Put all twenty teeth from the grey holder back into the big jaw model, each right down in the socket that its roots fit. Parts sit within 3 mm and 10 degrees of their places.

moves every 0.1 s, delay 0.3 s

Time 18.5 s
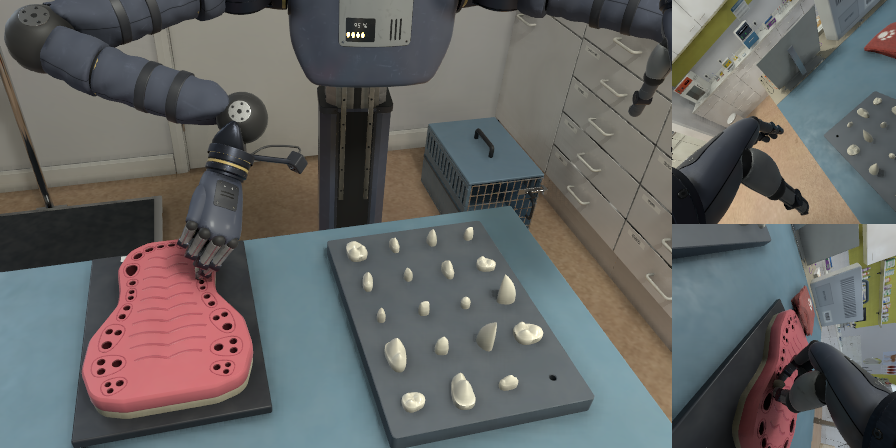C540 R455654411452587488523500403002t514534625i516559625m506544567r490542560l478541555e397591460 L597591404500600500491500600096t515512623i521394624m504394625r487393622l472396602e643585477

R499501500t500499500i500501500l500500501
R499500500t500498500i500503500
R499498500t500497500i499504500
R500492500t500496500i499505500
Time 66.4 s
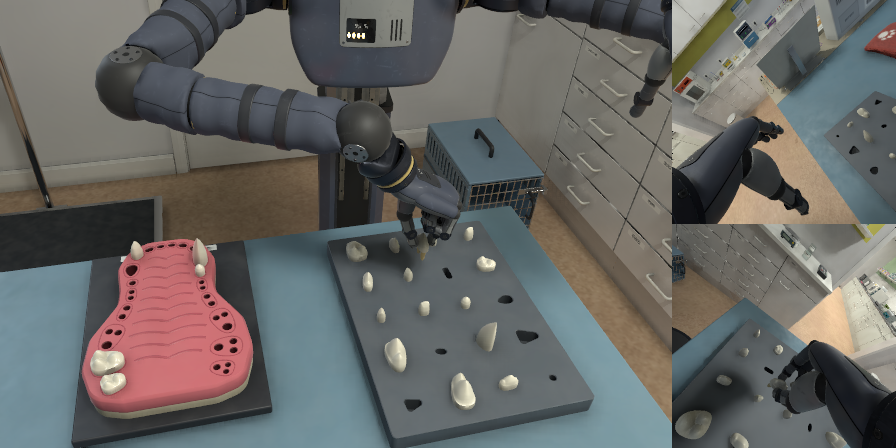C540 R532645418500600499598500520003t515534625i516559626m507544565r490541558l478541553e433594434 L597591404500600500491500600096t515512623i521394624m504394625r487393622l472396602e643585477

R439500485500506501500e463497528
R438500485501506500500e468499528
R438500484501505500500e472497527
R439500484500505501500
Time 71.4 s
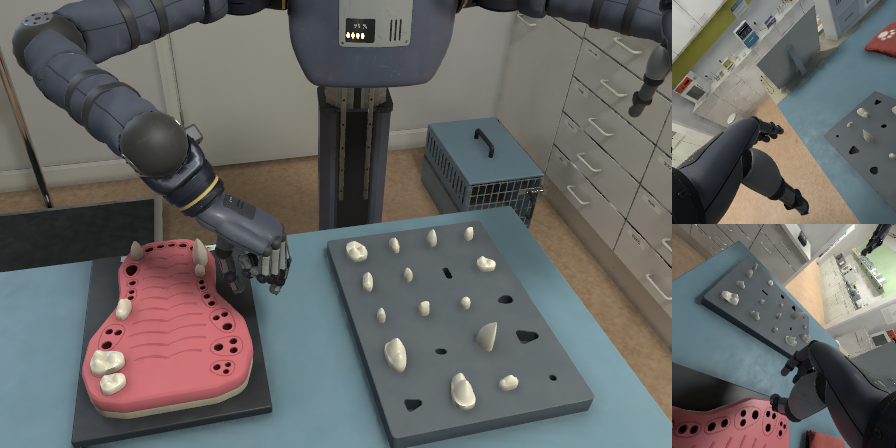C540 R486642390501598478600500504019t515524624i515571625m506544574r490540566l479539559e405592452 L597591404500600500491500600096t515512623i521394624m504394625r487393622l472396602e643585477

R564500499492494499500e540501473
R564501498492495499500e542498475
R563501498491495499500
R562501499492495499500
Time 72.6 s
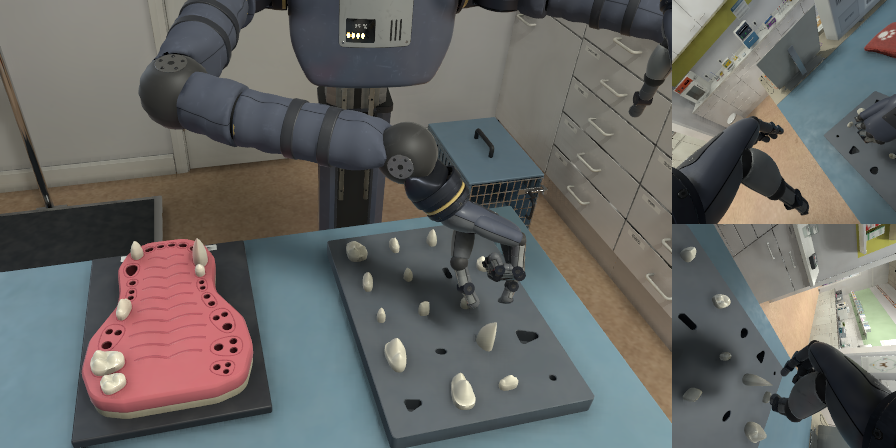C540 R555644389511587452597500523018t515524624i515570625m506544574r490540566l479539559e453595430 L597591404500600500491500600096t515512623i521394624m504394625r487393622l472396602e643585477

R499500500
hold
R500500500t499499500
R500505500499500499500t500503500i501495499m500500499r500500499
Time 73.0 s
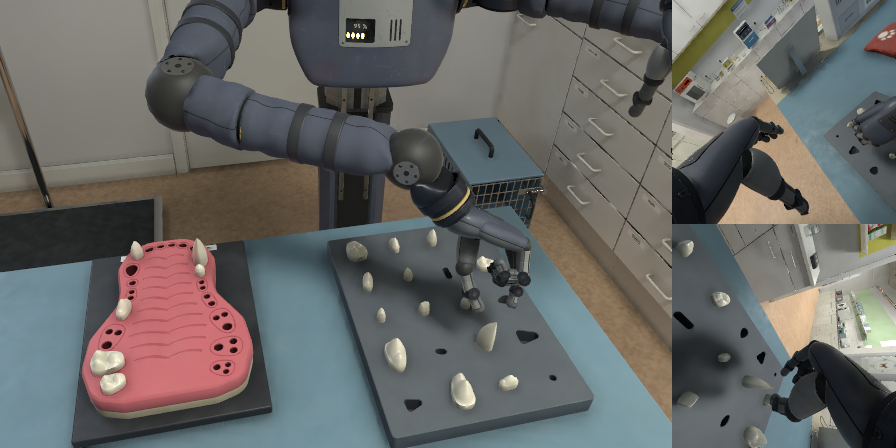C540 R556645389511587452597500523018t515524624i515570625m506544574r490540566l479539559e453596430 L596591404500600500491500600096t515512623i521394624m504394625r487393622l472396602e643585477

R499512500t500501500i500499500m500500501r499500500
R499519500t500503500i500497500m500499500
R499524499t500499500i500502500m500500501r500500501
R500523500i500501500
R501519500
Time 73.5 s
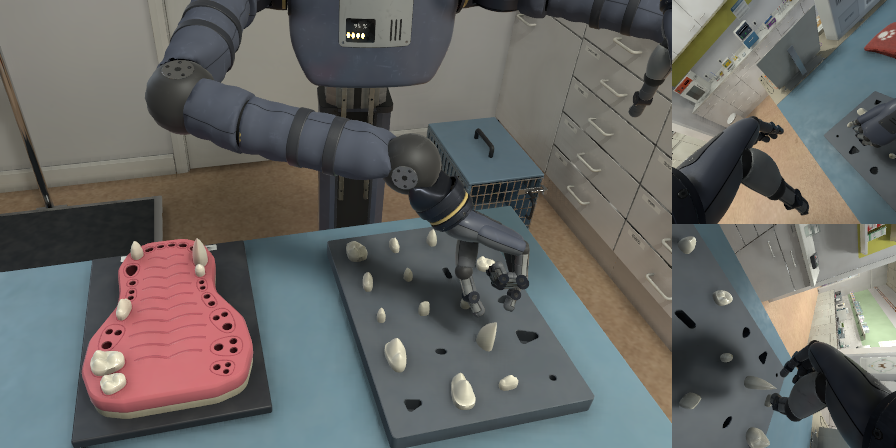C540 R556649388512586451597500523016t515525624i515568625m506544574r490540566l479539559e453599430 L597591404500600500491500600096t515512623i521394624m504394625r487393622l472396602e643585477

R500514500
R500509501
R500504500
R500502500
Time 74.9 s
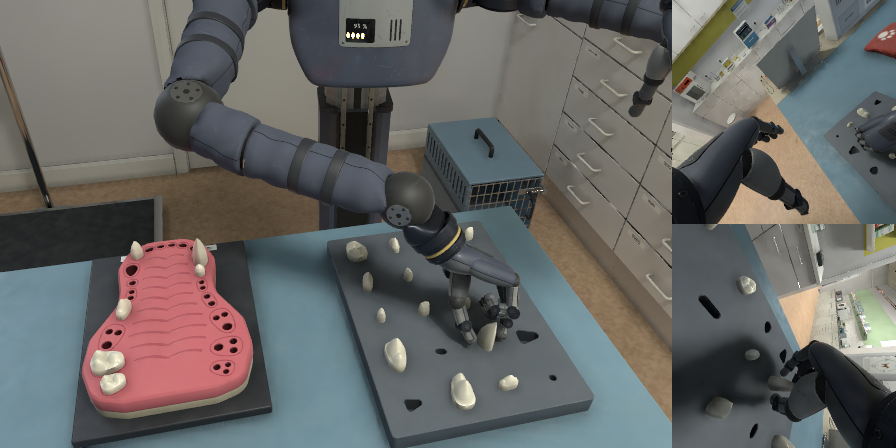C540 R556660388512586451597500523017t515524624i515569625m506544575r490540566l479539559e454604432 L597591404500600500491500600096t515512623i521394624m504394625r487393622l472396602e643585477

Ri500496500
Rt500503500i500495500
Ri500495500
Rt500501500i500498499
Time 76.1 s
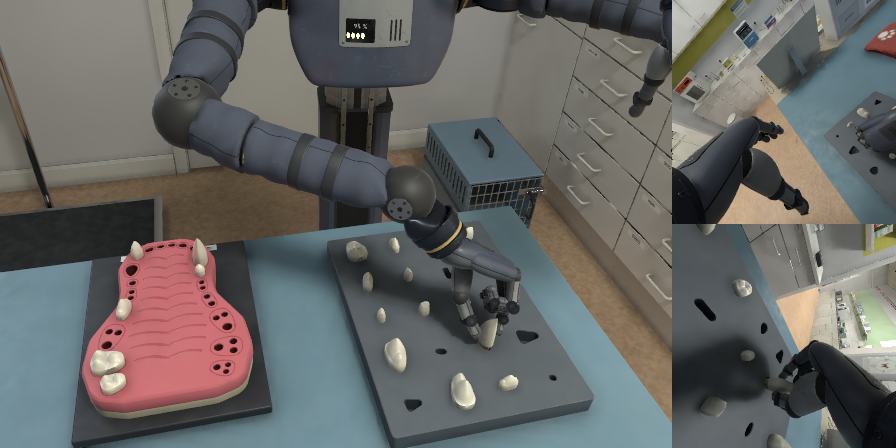C540 R556658388512586451597500523007t515530624i516561625m506544571r490540563l479540556e454603431 L597591404500600500491500600096t515512623i521394624m504394625r487393622l472396602e643585477

R469469507m500500497r500501498l500501499
R454471511
R443478512
R439487513t501506498m500500499r499501499e445491521
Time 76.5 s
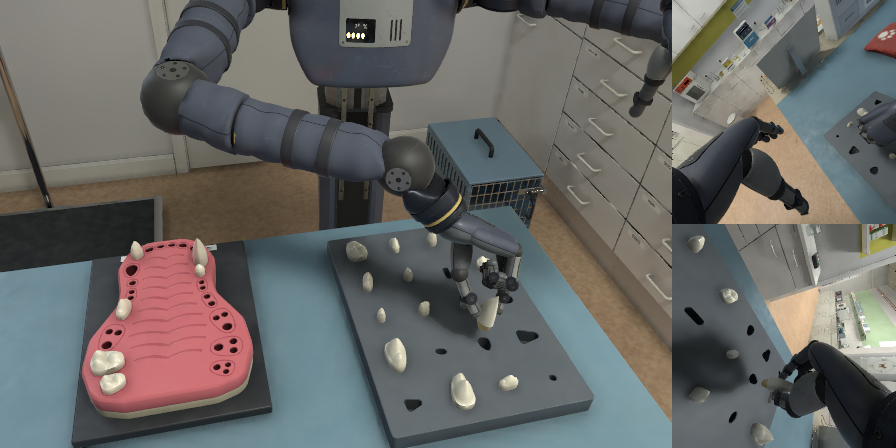C540 R553647389511586451597501523007t515531624i516561625m506544567r490540559l479540553e450596430 L597591404500600500491500600096t515512623i521394624m504394625r487393622l472396602e643585477

R439494513501501500500e444492527
R439498513
R438500513
R438501514
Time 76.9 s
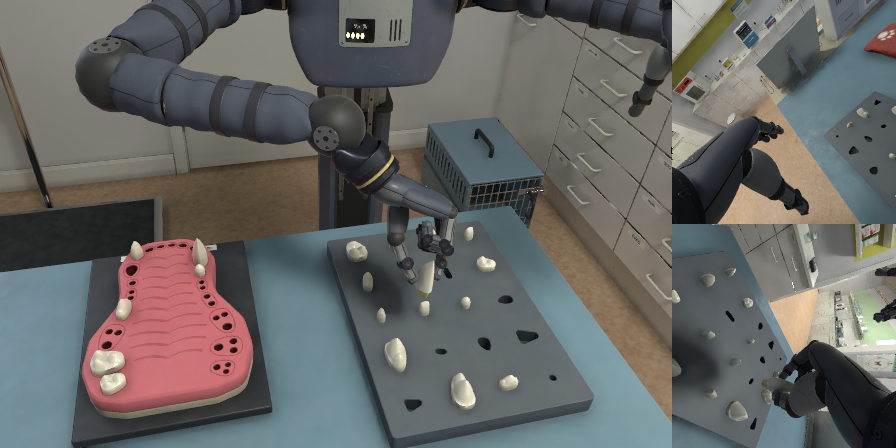C540 R526636394512586450597500523007t515531624i516561625m507544565r490541558l479541553e421591440 L596591404500600500491500600096t515512623i521394624m504394625r487393622l472396602e643586477

R438501514
R437501513501501500500e462495546
R438501513e466493548
R438501513e471494549
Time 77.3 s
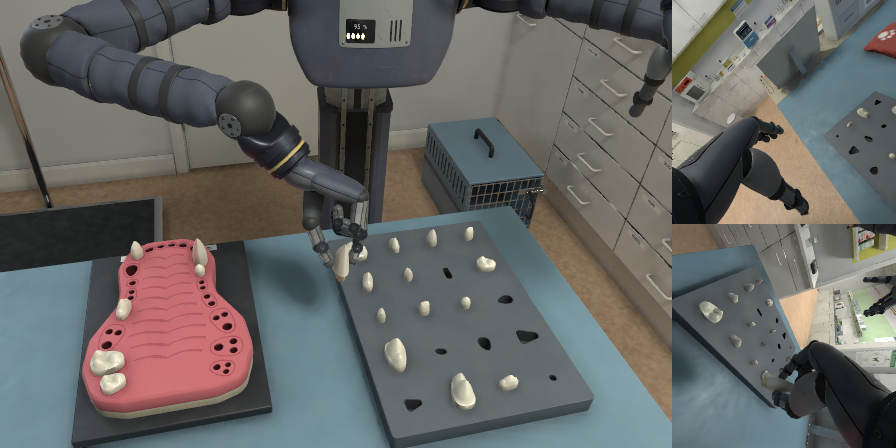C540 R499636400511586451597500522007t515530624i516561625m507544565r490542558l478541553e400591457 L597591404500600500491500600096t515512623i521394624m504394625r487393622l472396602e643586477

R438501513e476493548
R438501513500501501500
R438501513
R439501513
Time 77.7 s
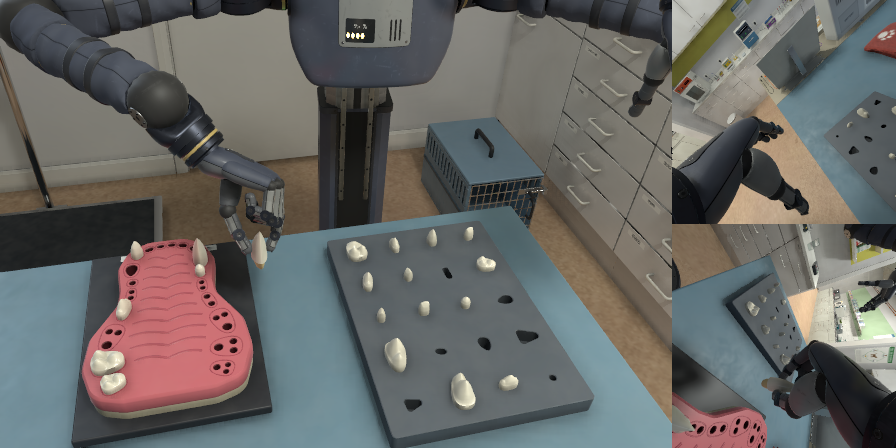C540 R471636405511586451598500522007t515530624i516561625m507544565r490542558l478541553e386587478 L597591404500600500491500600096t515512623i521394624m504394625r487393622l472396602e643585477

R445502511
R454503509
R464504507
R473504506501501500500
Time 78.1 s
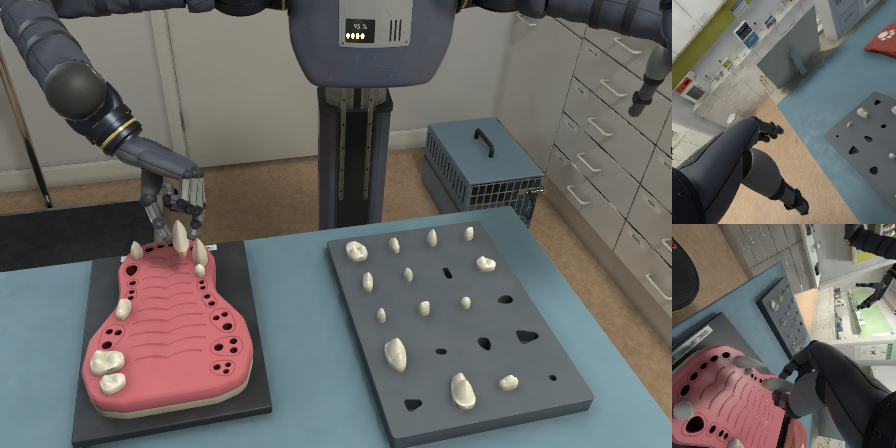C540 R444637410510586451598500521007t515530624i516561625m507544565r490542558l478541553e380584497 L596591404500600500491500600096t515512623i521394624m504394625r487393622l472396602e643585477

R485506504
R494508501
R499506500
hold
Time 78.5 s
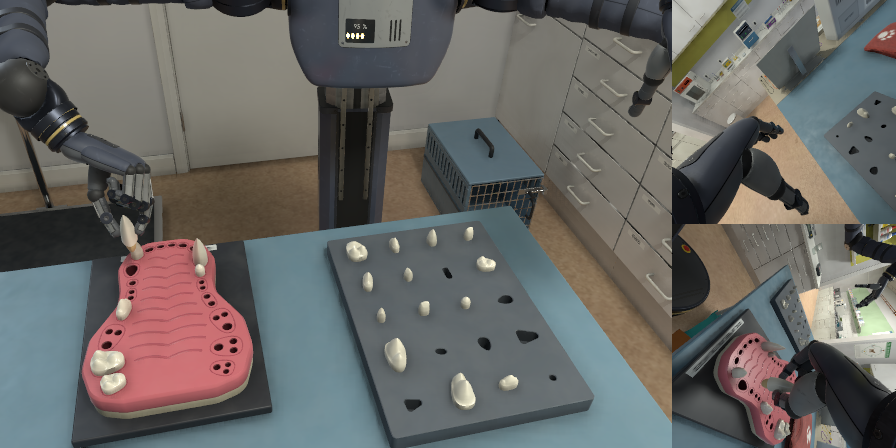C540 R430638413510587451598500520007t515530624i516561625m507544565r490542558l478541553e379582503 L596591404500600500491500600096t515512623i521394624m504394625r487393622l472396602e643585477

hold
R500500500
hold
hold
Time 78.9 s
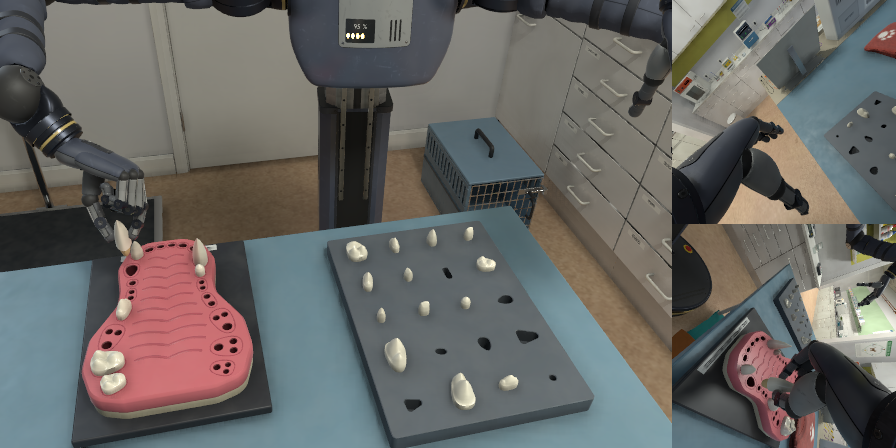C540 R429640413510587451598500520007t515530624i516561625m507544565r490542558l478541553e379582503 L597591404500600500491500600096t515512623i521394624m504394625r487393622l472396602e643585477

R501505500
R501510500
R501514500
R500517500
R500517500
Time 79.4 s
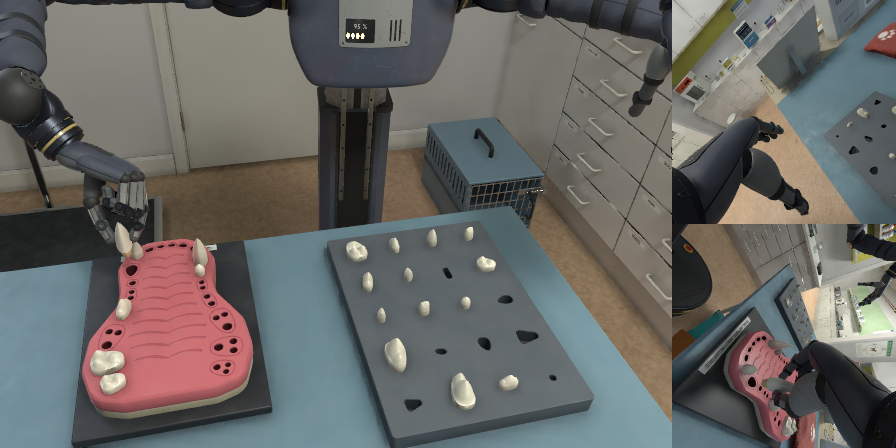C540 R429643413510587451598500520007t515530624i516561625m507544565r490542558l478541553e379583502 L597591404500600500491500600096t515512623i521394624m504394625r487393622l472396602e643585477

R500514500
R500512500
R500509501
R500506500
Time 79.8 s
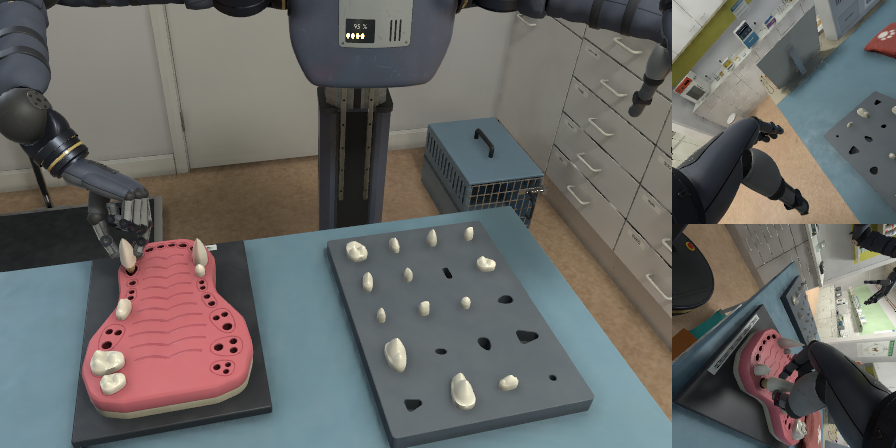C540 R429650413510587451598500520007t515530624i516561625m507544565r490542558l478541553e380583500 L596591404500600500491500600096t515512623i521394624m504394625r487393622l472396602e643585477

R500504500
hold
hold
R500500500t501505499i501495499
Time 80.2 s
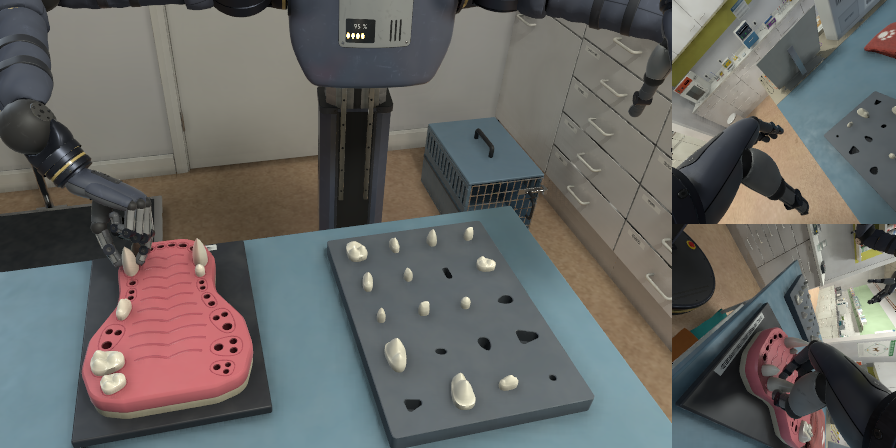C540 R429653413510587451598500520007t515531624i516561625m507544565r490542558l478541553e380584500 L597591404500600500491500600096t515512623i521394624m504394625r487393622l472396602e643585477

R500499500t500502500i500498500
R500498500t500499500i500501500
R500497500t500498500i500502500
R500493500t500497500i500503500
R500488500t500496500i500504500
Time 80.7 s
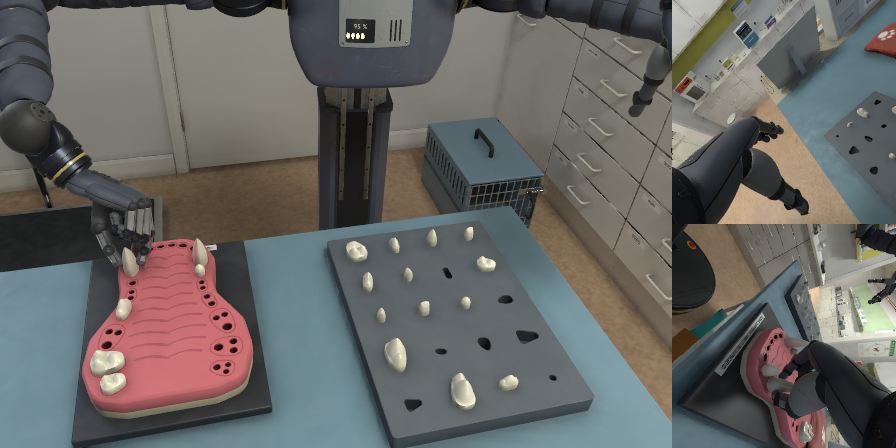C540 R429653413510587451598500520008t515530624i515561626m507544565r490542558l478541553e380584500 L597591404500600500491500600096t515512623i521394624m504394625r487393622l472396602e643585477

R500484500t500493500i500509500m500499504r500500503l500499502
R500481500m500499505r500500504l500499504
R500478500m500500506r500499503
R503478499m500500505r500500502l500500503
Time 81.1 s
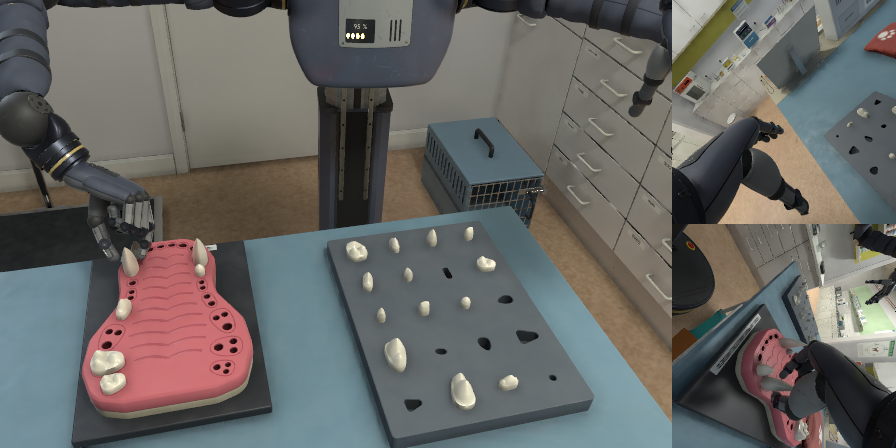C540 R429649413510587451598500520014t515526624i516566626m507544565r490542558l478541553e380583500 L597591404500600500491500600096t515512623i521394624m504394625r487393622l472396602e643585477

R516483494502500500500t500499501m500500504r500500502
R532490488505500501500l500500502
R546495482507501502500r500500502
R555498479508501502500r500500502l501500501e512510449
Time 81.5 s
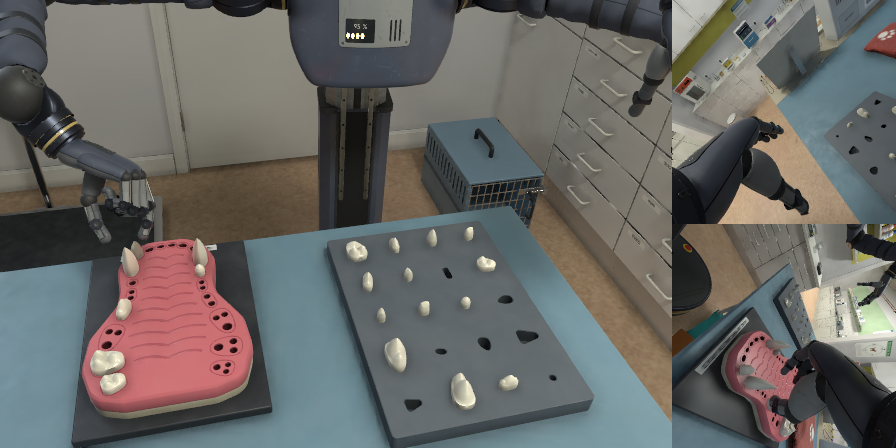C540 R430639413510587451598500520022t515521624i516572626m507543572r490541562l478540557e379582502 L596591404500600500491500600096t515512623i521394624m504394625r487393622l472396602e643585477

R559500478509501501500e518508444
R559499478509501501500m500500501r500500501l501499501e523505443
R558500479509501501500r500499501
R558499478509501501500
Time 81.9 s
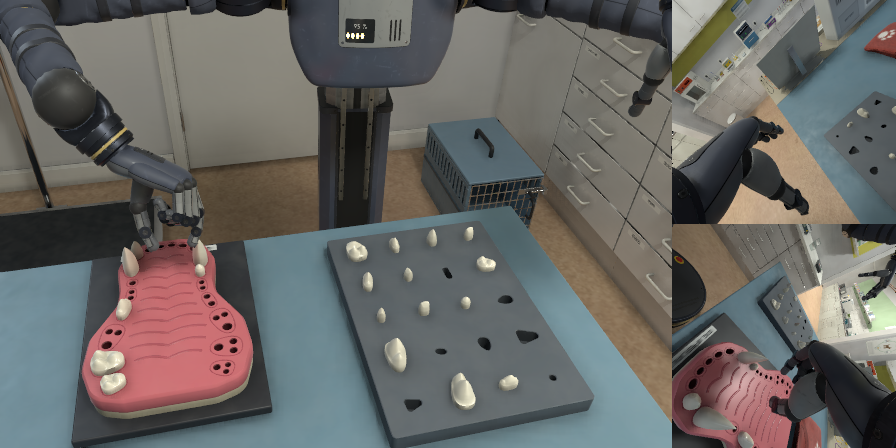C540 R455638404507593463598500519022t515521625i516572626m507543574r490541565l478540559e385587479 L596591404500600500491500600096t515512623i521394624m504394625r487393622l472396602e643585477

R559499478509500501500
R559499478508500502500
R559499478508501502500e549498455
R559501478509501501500e554497459
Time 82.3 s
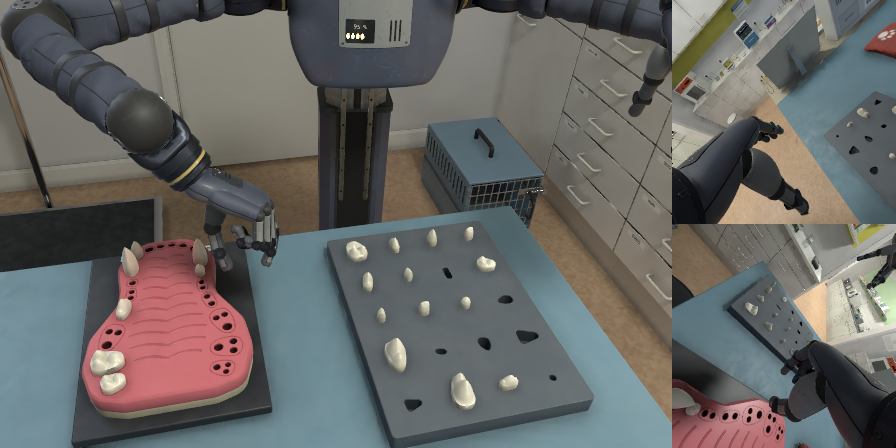C540 R481638396504597477598500518022t515521625i516572626m507543574r490540566l479539560e401589455 L596591404500600500491500600096t515512623i521394624m504394625r487393622l472396602e643586477

R558503478509501501500
R556505479508501501500
R550508482507501501500
R540513485505500501500
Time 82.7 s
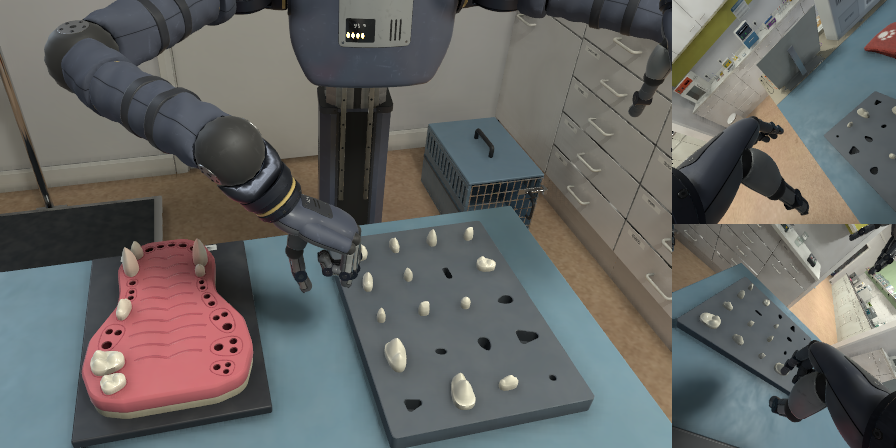C540 R504638388502599490599500517022t515521625i516572626m507543574r490540566l479539560e419589440 L597591404500600500491500600096t515512623i521394624m504394625r487393622l472396602e643585477

R522519492502500500500
R506523498e509509499
R498519500
R498511500
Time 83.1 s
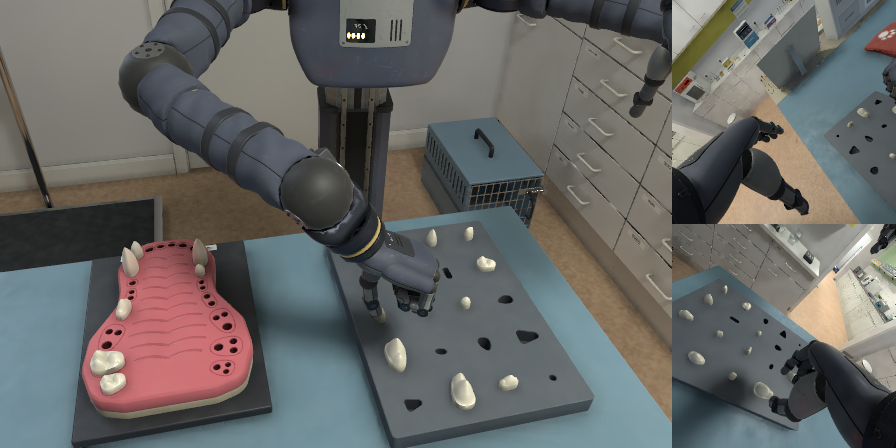C540 R525643381499600500599501517022t515521625i516572626m507543574r490540566l479539560e445591430 L597591404500600500491500600096t515512623i521394624m504394625r487393622l472396602e643585477

R499505500
hold
R500500500
hold
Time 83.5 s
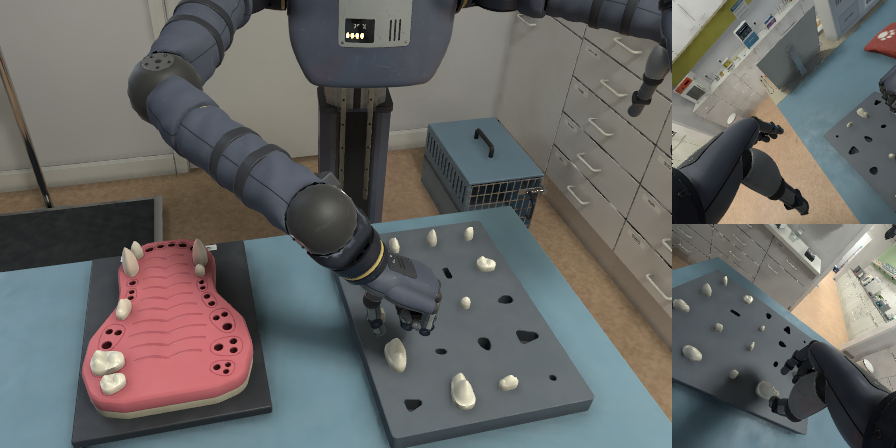C540 R525650381500600500599500516022t515521625i516572626m507543574r490540566l479539560e448595430 L596591404500600500491500600096t515512623i521394624m504394625r487393622l472396602e643585477

hold
hold
R500505500
R500510499501501500500
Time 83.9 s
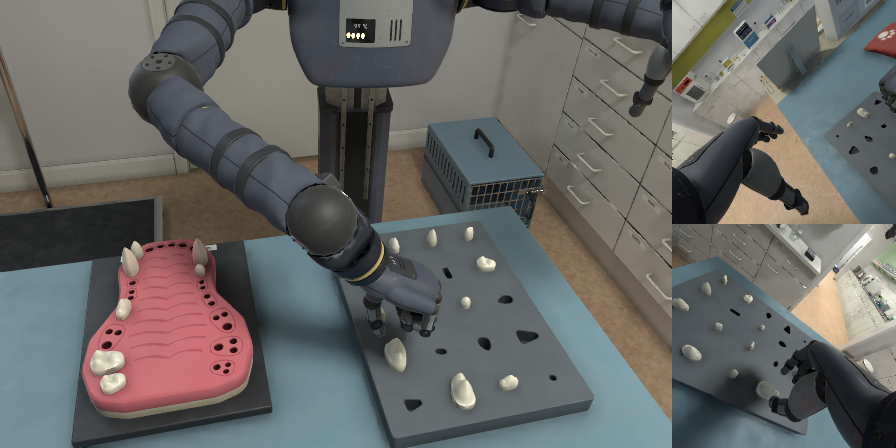C540 R525650381500600500599500516022t515521625i516572626m507543574r490540566l479539560e448595430 L597591404500600500491500600096t515512623i521394624m504394625r487393622l472396602e643585477

R500515499
R500518500
R500519500
R500515500
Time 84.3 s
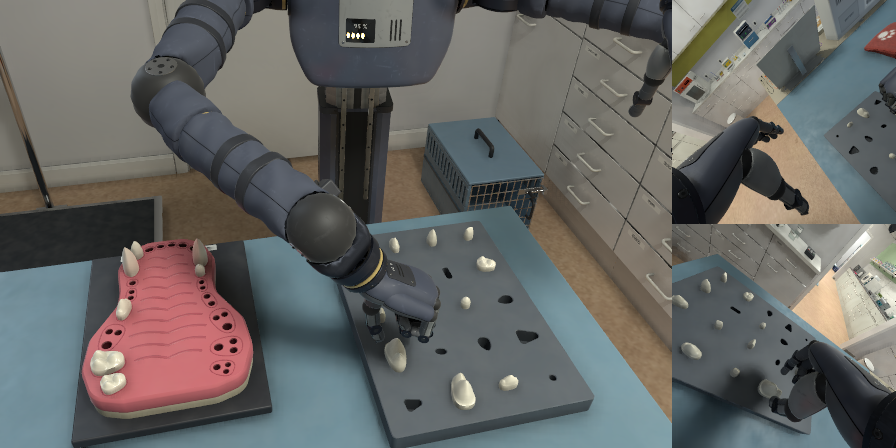C540 R525653381500600501599500515022t515521625i516572626m507543574r490540566l479539560e448596431 L597591404500600500491500600096t515512623i521394624m504394625r487393622l472396602e643585477

R500510501
R500507500
R500504500
R500502500
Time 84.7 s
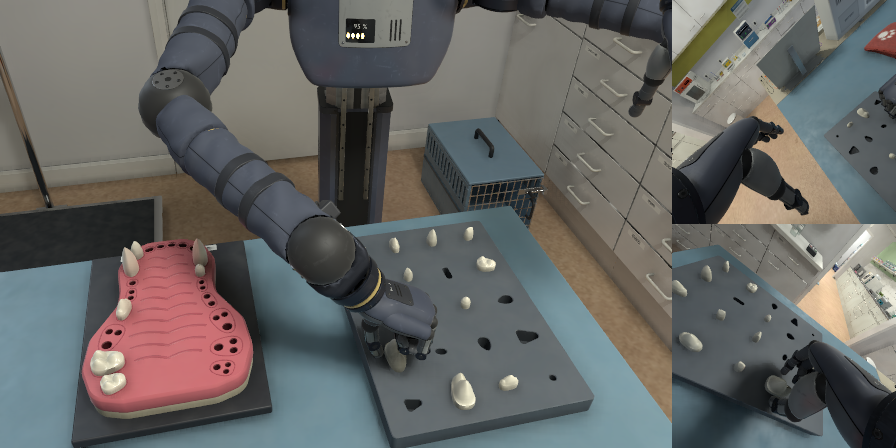C540 R525661381500600501599500516022t515521625i516572626m507543574r490540566l479539560e450601431 L597591404500600500491500600096t515512623i521394624m504394625r487393622l472396602e643585477

Ri499500500
Rt500501500
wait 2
Rt500506500i500495500
R500501500
Rt500506500i500494500
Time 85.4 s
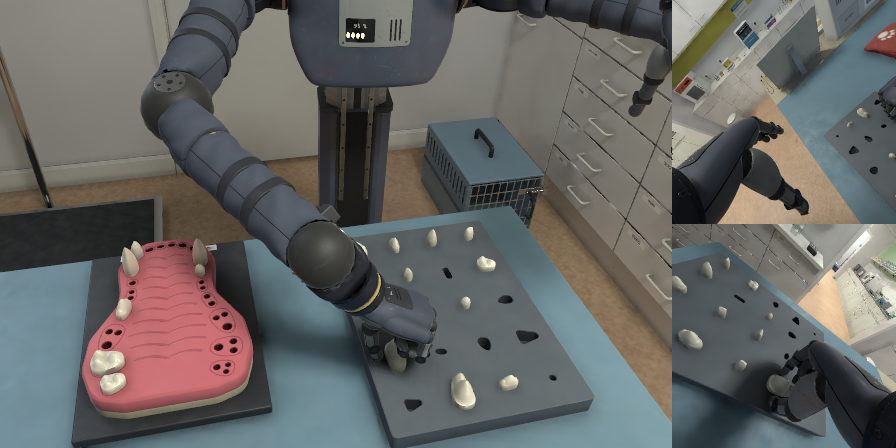C540 R525662381500600501599500515022t515521625i515572625m507543574r490540566l479539560e450602431 L597591404500600500491500600096t515512623i521394624m504394625r487393622l472396602e643585477

Rt500506500i500494500
Rt500506500i501494500
Rt500501500i501493500
Rt500505498i500495498m500500499
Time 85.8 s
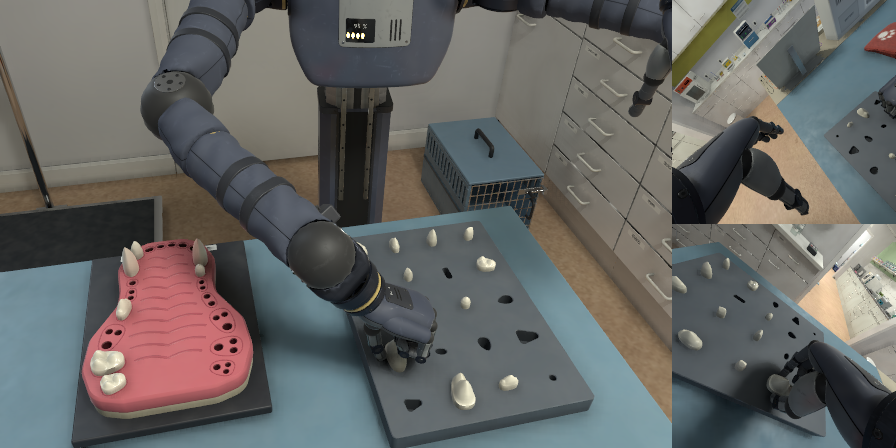C540 R525662381500600501599500515014t515526625i515566626m507543574r490540566l479539560e450602431 L597591404500600500491500600096t515512623i521394624m504394625r487393622l472396602e643585477

R499501500t501509497i501491497m500500497r500500498l500500498
R499500500t501510497i501493497r500500497l501500497
R499498500i501492498m500500497r500500497
R500493500t500506499i501494499m500500497r500500497l501500497
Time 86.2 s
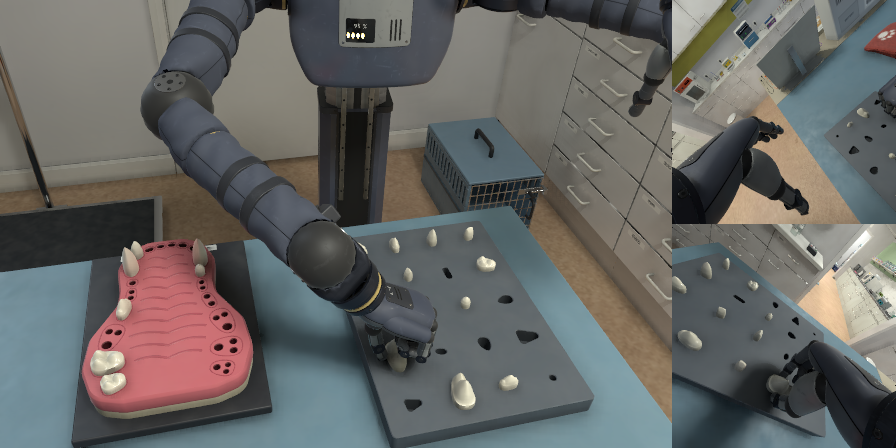C540 R525662381500600501599500515012t515527625i515564625m507543573r490540565l479539559e450602431 L597591404500600500491500600096t515512623i521394624m504394625r487393622l472396602e643585477

R500488500i501495499m500500497
R500483501i501494499m500500497r500501498l500501498e496488498
R499479501
R493474500500501500500
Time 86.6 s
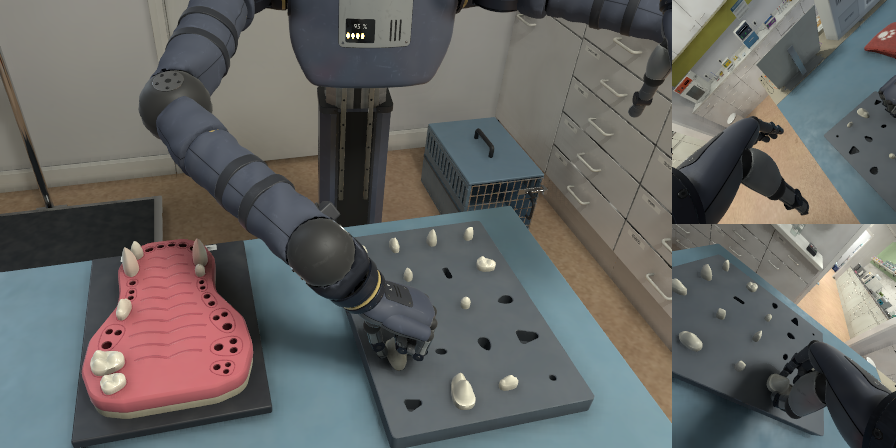C540 R525660381500600501599500515012t515528624i515565626m507543570r490540562l479539556e450601431 L597591404500600500491500600096t515512623i521394624m504394625r487393622l472396602e643585477

R483469500500502500500
R464469501500503500500
R448473502500504500500e456485512
R438481502500505500500e453487516
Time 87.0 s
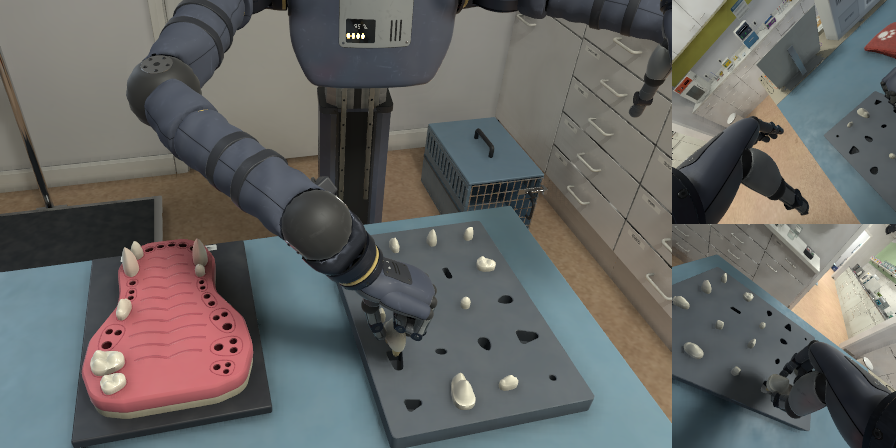C540 R521648381500600500599500514012t515528625i515565626m507543567r490541560l479540554e444594431 L597591404500600500491500600096t515512623i521394624m504394625r487393622l472396602e643585477

R435489502501505500500e455495521
R435495501501505500500e459499523
R435499501500505500500t501507498i501493498e463499523
R435500502500505500500t501506499i501494498r500501499e466498524
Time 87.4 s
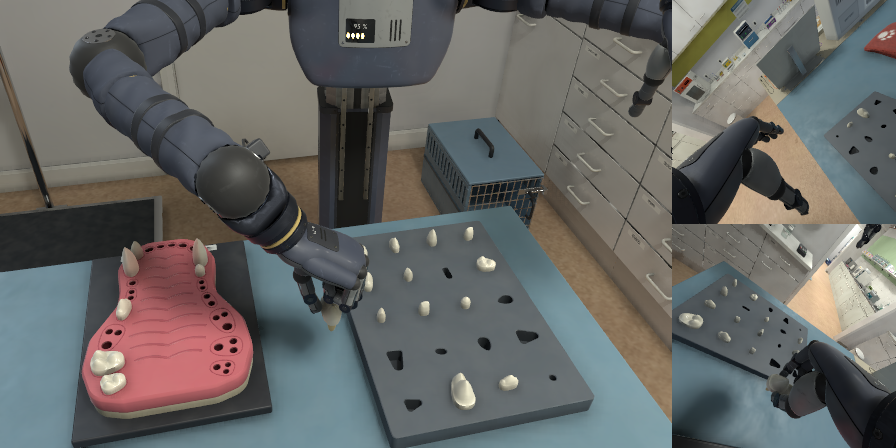C540 R495639381500600500600500507011t515528625i515565626m507543567r490541560l479540554e424589438 L596591404500600500491500600096t515512623i521394624m504394625r487393622l472396602e643585477

R434500502501505500500
R434500502501505500500i500495499
R436501501500505500500r500500501
R441502501500505501500e484498516
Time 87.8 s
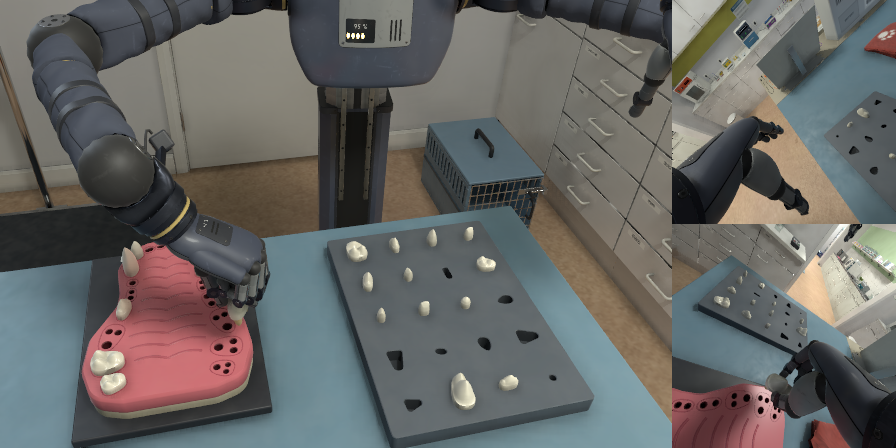C540 R470639381500600500600500500011t515528625i515564625m507543567r490541560l479540554e411589446 L597591404500600500491500600096t515512623i521394624m504394625r487393622l472396602e643585477

R448502501500504501500e488496513
R459503501500503500500
R470504501500503500500
R483506501
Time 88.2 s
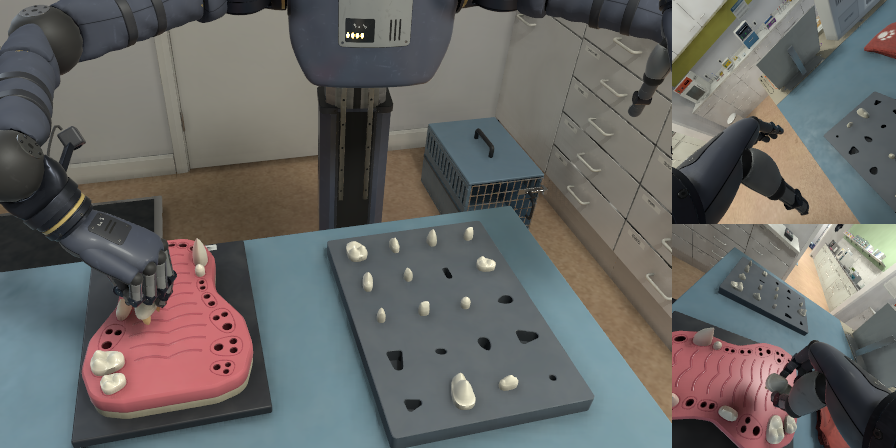C540 R443639381500600500600500492011t515528625i515565626m507543567r490541560l479540554e401589455 L596591404500600500491500600096t515512623i521394624m504394625r487393622l472396602e643585477

R494508500
R499506500
R501502500500500501500
hold
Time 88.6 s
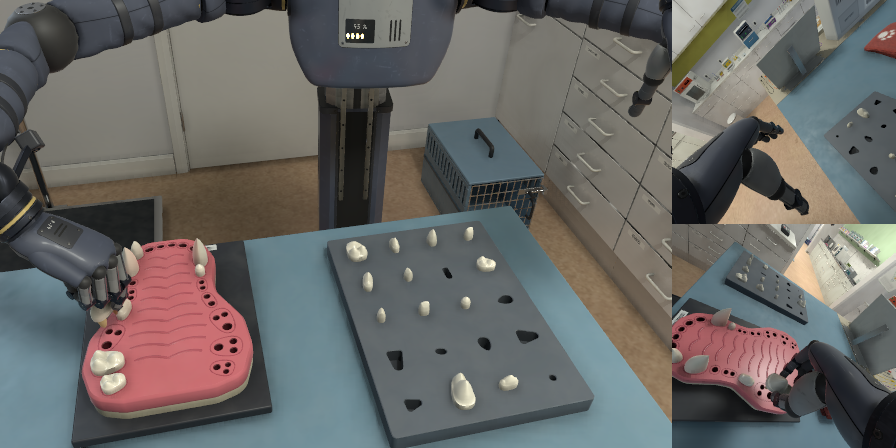C540 R431642381501600500599499489011t515528625i515565626m507543567r490541560l479540554e399589458 L596591404500600500491500600096t515512623i521394624m504394625r487393622l472396602e643585477

R500499500
hold
hold
R500504499
R500509498
